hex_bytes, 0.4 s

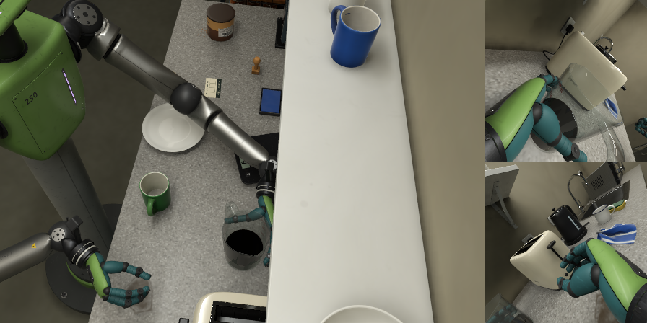R -166 996 317, 97 23 0, 2 -10 -99, 17, tips 14 31 124, 21 63 125, 4 63 125, -12 64 122, -27 65 109. L 69 1059 449, -72 23 -65, -67 -1 74, 96, tips 15 28 114, 21 -121 115, 4 -122 116, -13 -122 112, -29 -118 91. Camera 2040, 5 83 55, 100 -6 0

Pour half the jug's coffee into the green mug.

800800800800800800D208008008008008008008008008008008008008008008007FD80780D7F08048060008007BD82880084082D7FF83F83180184C8337F8823825
